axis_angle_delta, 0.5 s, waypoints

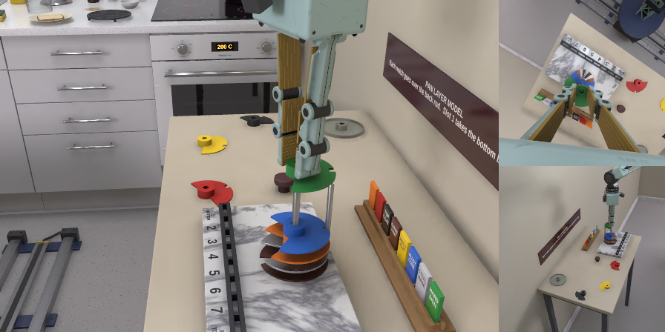R 865 -188 1077, -1 0 -100, -45 89 0, 28. Base. Camera 779 -788 1377, 3 88 -47, 100 -4 0

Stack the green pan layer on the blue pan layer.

position: 0.0 0.0 -4.6; rotation: -0.37 -0.90 -0.24 0.5; gripper: 1.8
base: 0.0 0.0 0.0
